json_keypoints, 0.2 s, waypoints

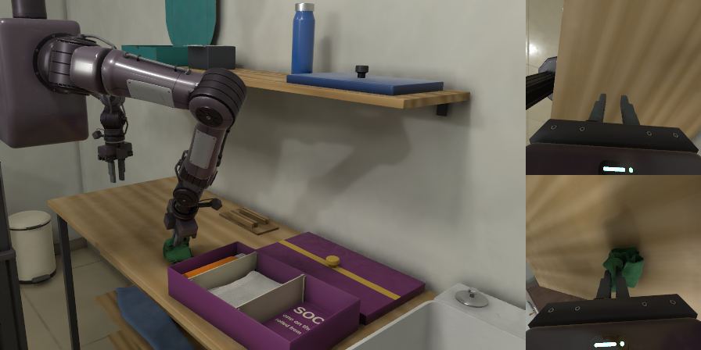R 338 -126 56, 9 51 -86, -15 -84 -52, 7. L 369 332 121, 0 0 -100, 97 24 0, 26. Base. Camera -269 -1209 607, 62 73 -28, 77 -64 2
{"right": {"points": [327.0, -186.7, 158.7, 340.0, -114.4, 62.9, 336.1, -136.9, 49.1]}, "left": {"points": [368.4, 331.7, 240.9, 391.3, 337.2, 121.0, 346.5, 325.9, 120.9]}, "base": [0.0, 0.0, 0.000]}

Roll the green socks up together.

{"right": {"points": [327.3, -188.0, 155.7, 340.3, -115.1, 60.4, 336.6, -136.0, 47.2]}, "left": {"points": [369.8, 332.7, 240.3, 392.6, 338.0, 120.4, 347.8, 326.7, 120.2]}, "base": [0.1, -0.1, -0.001]}
